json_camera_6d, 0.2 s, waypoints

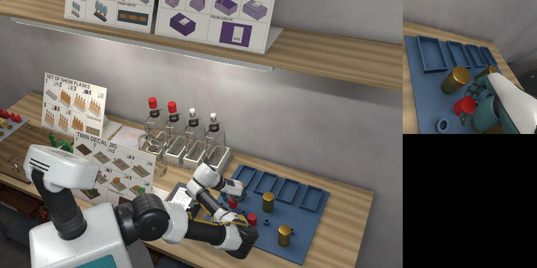R 129 267 1621, 8 76 65, 97 -20 12, 30, tips 16 23 124, 23 68 125, 7 68 125, -10 40 65, -21 39 59. Base. Camera 1328, -8 -76 -65
{"arm": {"position": [0.129, 0.267, 1.621], "rotation": [-0.219, -0.620, 0.754, 0.972, -0.204, 0.115], "gripper": 0.030, "thumb": [0.016, 0.023, 0.124], "index": [0.023, 0.068, 0.125], "middle": [0.007, 0.068, 0.125], "ring": [-0.010, 0.040, 0.065], "little": [-0.021, 0.039, 0.059]}, "base": [0.000, 0.000, 0.000]}

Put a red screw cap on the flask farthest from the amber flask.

{"arm": {"position": [0.115, 0.223, 1.606], "rotation": [-0.302, -0.594, 0.746, 0.950, -0.253, 0.183], "gripper": 0.013, "thumb": [0.018, 0.052, 0.115], "index": [0.022, 0.055, 0.121], "middle": [0.005, 0.054, 0.120], "ring": [-0.010, 0.040, 0.063], "little": [-0.021, 0.039, 0.056]}, "base": [0.000, 0.000, 0.000]}
